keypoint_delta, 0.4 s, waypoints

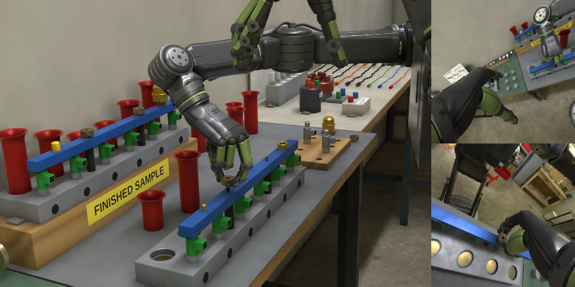R 8 377 982, 0 100 -1, 83 -1 -55, 18, tips 15 30 125, 24 61 125, 6 65 125, -10 43 56, -22 42 51. L 88 123 716, 0 100 0, 97 0 -24, 96, tips 15 12 123, 21 -106 124, 4 -106 125, -13 -107 122, -28 -104 102. Base. Camera 519, -1 30 95, 100 4 0

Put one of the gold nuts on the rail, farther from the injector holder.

R501512501512500491486500508t501512497i499498499m500492497r500499500l500500500 L500500500500500499500500499 B500500500
